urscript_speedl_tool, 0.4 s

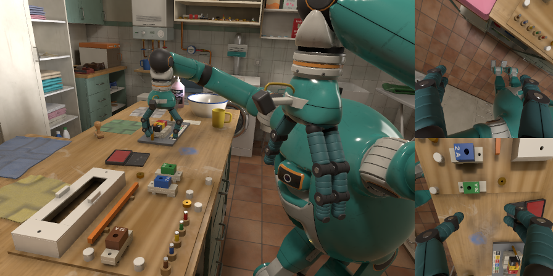R -136 324 858, 0 100 1, -99 0 16, 72, tips 0 -45 146, 12 44 147, -12 44 146. L 137 193 347, 0 100 0, -30 0 95, 126, tips 0 75 145, 12 -74 147, -12 -74 147. Base. Camera 485, 2 36 93, 100 -5 0

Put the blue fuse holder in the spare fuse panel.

speedl(in_tool([0.235, -0.080, 0.050, 0.01, 0.00, -0.02]), a=5) # right
rq_move(110) # right
set_thumb([0.000, 0.000, 0.000]) # right
set_index([0.000, 0.000, 0.000]) # right
set_middle([0.000, 0.000, 0.000]) # right
speedl(in_tool([0.000, 0.000, 0.000, 0.00, 0.00, 0.00]), a=5) # left
rq_move(0) # left
set_thumb([0.000, 0.000, 0.000]) # left
set_index([0.000, 0.000, 0.000]) # left
set_middle([0.000, 0.000, 0.000]) # left
set_base([0.000, 0.000, 0.000])
